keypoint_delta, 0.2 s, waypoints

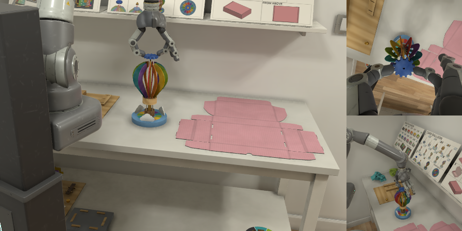R -70 382 1427, 2 100 2, 97 -2 23, 45, tips 0 -36 159, 30 95 176, 0 32 160, -30 95 176. Base. Camera 666, 2 41 91, 100 -5 0

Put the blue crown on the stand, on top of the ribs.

R500502500515499504486499498t500505499i500500500m500493497r500500500 B500500500
